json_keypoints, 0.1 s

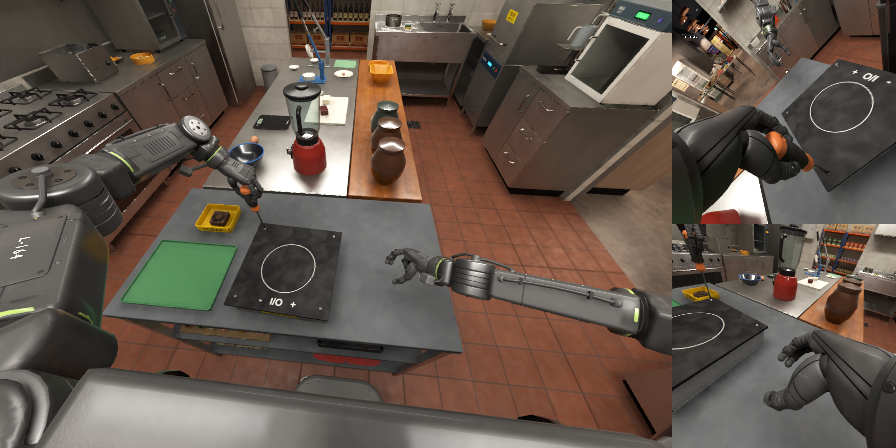R 417 -117 173, -10 51 -85, 98 21 1, 44, tips 13 11 105, 20 68 105, 6 68 105, -8 34 55, -18 33 50. L 575 310 255, 0 -1 -100, 9 100 -1, 25, tips 11 -19 104, 20 -57 105, 5 -58 106, -9 -36 47, -18 -35 43. Base. Head 6 52. Camera 129 8 722, 62 6 -78, 10 -99 0
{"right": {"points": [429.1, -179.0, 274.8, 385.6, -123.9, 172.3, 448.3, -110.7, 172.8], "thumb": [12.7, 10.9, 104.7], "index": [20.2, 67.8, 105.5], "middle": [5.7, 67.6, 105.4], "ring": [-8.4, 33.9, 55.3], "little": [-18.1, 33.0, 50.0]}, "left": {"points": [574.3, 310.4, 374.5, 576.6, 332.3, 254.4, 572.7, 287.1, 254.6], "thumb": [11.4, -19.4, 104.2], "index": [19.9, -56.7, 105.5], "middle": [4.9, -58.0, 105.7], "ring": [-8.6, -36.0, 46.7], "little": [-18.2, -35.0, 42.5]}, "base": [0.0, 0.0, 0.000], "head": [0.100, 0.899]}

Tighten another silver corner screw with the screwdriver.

{"right": {"points": [429.2, -179.2, 274.7, 385.7, -124.0, 172.2, 448.4, -110.8, 172.8], "thumb": [12.9, 11.0, 104.8], "ring": [-8.5, 33.9, 54.5], "little": [-17.9, 33.0, 50.1]}, "left": {"points": [574.0, 310.7, 375.7, 575.2, 325.2, 255.6, 573.2, 295.0, 255.8], "thumb": [12.2, -39.3, 98.3], "index": [19.3, -47.8, 103.1], "middle": [5.1, -46.8, 101.7], "ring": [-8.7, -36.1, 46.5], "little": [-17.9, -34.9, 42.5]}, "base": [0.0, 0.2, 0.000]}
